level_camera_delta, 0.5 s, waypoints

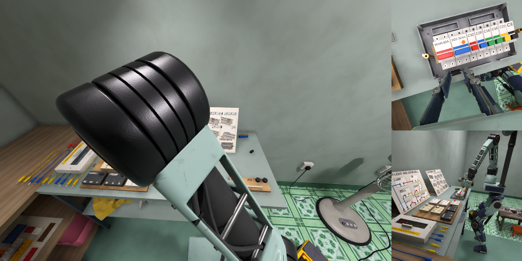R -98 648 300, 14 98 17, 99 -13 -8, 35. Base. Camera 696, 0 65 76, 100 0 0

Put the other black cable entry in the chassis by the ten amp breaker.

R500488500500500500465 B500500500
